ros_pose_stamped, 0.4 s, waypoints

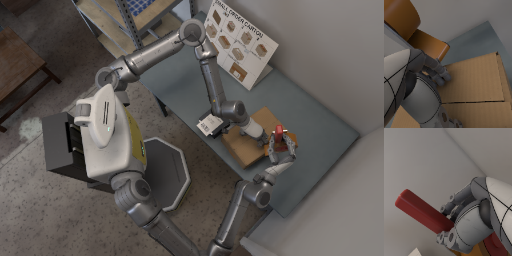R 668 -183 362, 22 97 -7, 96 -20 17, 16, tips 15 29 134, 29 61 135, 6 62 135, -11 61 130. L 612 -107 130, 1 -2 -100, -71 70 -2, 73, tips 11 -6 133, 25 -95 136, 6 -95 135, -11 -96 131. Base. Camera 340 -398 1374, 2 32 -95, 96 -26 -7
right_pose: {position: {x: 0.6680, y: -0.1832, z: 0.3619}, orientation: {x: -0.529, y: -0.505, z: -0.568, w: 0.377}}
right_gripper: {position: 0.0162}
right_thumb: {thumb_x: 0.0150, thumb_y: 0.0290, thumb_z: 0.1345}
right_index: {index_x: 0.0290, index_y: 0.0610, index_z: 0.1353}
right_middle: {middle_x: 0.0058, middle_y: 0.0619, middle_z: 0.1348}
right_ring: {ring_x: -0.0114, ring_y: 0.0608, ring_z: 0.1301}
left_pose: {position: {x: 0.6124, y: -0.1068, z: 0.1300}, orientation: {x: -0.387, y: 0.922, z: -0.011, w: 0.003}}
left_gripper: {position: 0.0731}
left_thumb: {thumb_x: 0.0113, thumb_y: -0.0059, thumb_z: 0.1332}
left_index: {index_x: 0.0247, index_y: -0.0952, index_z: 0.1356}
left_middle: {middle_x: 0.0064, middle_y: -0.0950, middle_z: 0.1353}
left_ring: {ring_x: -0.0112, ring_y: -0.0961, ring_z: 0.1315}
base: {forward: 0.0000, left: 0.0000, turn_left: 0.000}

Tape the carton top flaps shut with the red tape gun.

right_pose: {position: {x: 0.7475, y: -0.1349, z: 0.3616}, orientation: {x: -0.492, y: -0.544, z: -0.537, w: 0.417}}
right_gripper: {position: 0.0014}
right_thumb: {thumb_x: 0.0131, thumb_y: 0.0636, thumb_z: 0.1213}
right_index: {index_x: 0.0217, index_y: 0.0430, index_z: 0.1267}
right_middle: {middle_x: 0.0056, middle_y: 0.0572, middle_z: 0.1323}
right_ring: {ring_x: -0.0110, ring_y: 0.0557, ring_z: 0.1280}
left_pose: {position: {x: 0.6125, y: -0.1060, z: 0.1221}, orientation: {x: -0.389, y: 0.921, z: -0.016, w: -0.004}}
left_gripper: {position: 0.0717}
left_thumb: {thumb_x: 0.0123, thumb_y: -0.0094, thumb_z: 0.1334}
left_index: {index_x: 0.0248, index_y: -0.0954, index_z: 0.1356}
left_middle: {middle_x: 0.0064, middle_y: -0.0972, middle_z: 0.1359}
left_ring: {ring_x: -0.0112, ring_y: -0.0958, ring_z: 0.1315}
base: {forward: 0.0002, left: -0.0002, turn_left: 0.000}
